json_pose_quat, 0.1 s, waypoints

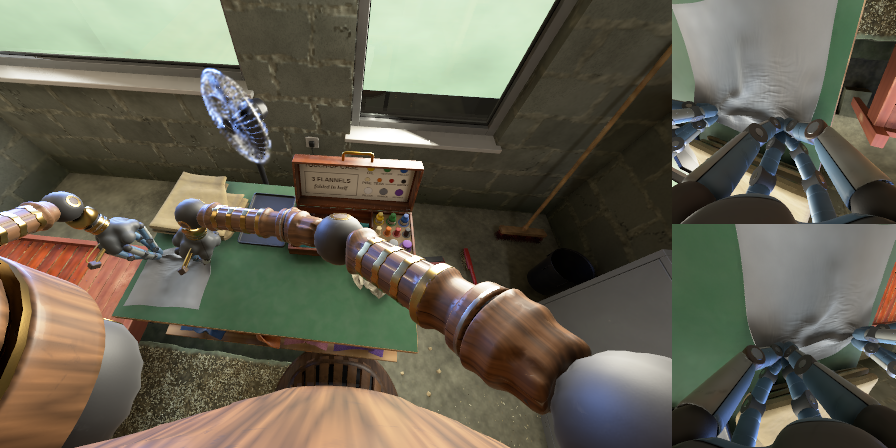R 461 510 873, -1 34 -94, 71 66 23, 0, tips 0 -9 181, 9 1 183, -3 7 182, -15 2 180. L 460 672 875, -1 -34 -94, -71 66 -24, 0, tips 0 10 180, 10 1 182, -1 -8 183, -13 -3 179. Camera 102 10 1707, 53 3 -85, 7 -100 0
{"right": {"position": [0.461, 0.510, 0.873], "rotation": [0.073, -0.380, -0.909, -0.157], "gripper": 0.000, "thumb": [0.000, -0.009, 0.181], "index": [0.009, 0.001, 0.183], "middle": [-0.003, 0.007, 0.182], "ring": [-0.015, 0.002, 0.180]}, "left": {"position": [0.460, 0.672, 0.875], "rotation": [0.071, 0.378, -0.909, 0.160], "gripper": 0.000, "thumb": [0.000, 0.010, 0.180], "index": [0.010, 0.001, 0.182], "middle": [-0.001, -0.008, 0.183], "ring": [-0.013, -0.003, 0.179]}}

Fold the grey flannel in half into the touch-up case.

{"right": {"position": [0.461, 0.510, 0.880], "rotation": [0.071, -0.378, -0.910, -0.153], "thumb": [0.000, 0.010, 0.170], "index": [-0.021, 0.000, 0.166], "middle": [0.000, -0.020, 0.166], "ring": [0.009, 0.000, 0.166]}, "left": {"position": [0.460, 0.671, 0.882], "rotation": [0.069, 0.375, -0.911, 0.158], "thumb": [0.000, -0.008, 0.170], "index": [-0.017, 0.000, 0.166], "middle": [0.000, 0.020, 0.167], "ring": [0.007, 0.000, 0.166]}}
